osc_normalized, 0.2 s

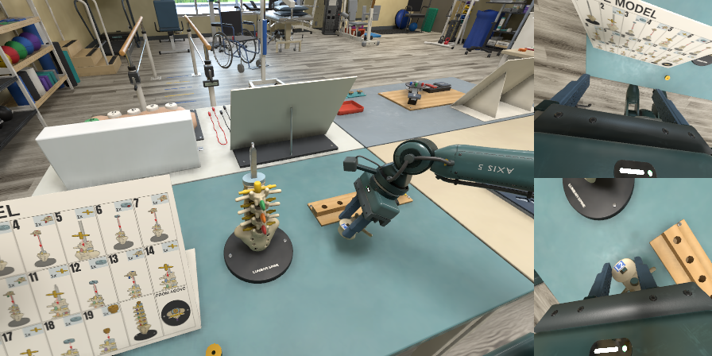R 423 -321 89, 16 38 -91, 93 -38 0, 40. L 361 298 380, 0 0 -100, 0 -100 0, 110. Base. Head -18 38. Camera 111 -27 525, 75 -24 -62, -31 -95 0

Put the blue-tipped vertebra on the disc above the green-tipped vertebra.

[0.036, 0.115, 0.183, 0.009, -0.011, -0.232, 0.45, 0.000, 0.000, 0.000, 0.000, 0.000, 0.000, -1.00, 0.000, 0.000, 0.000, 0.000, 0.000]
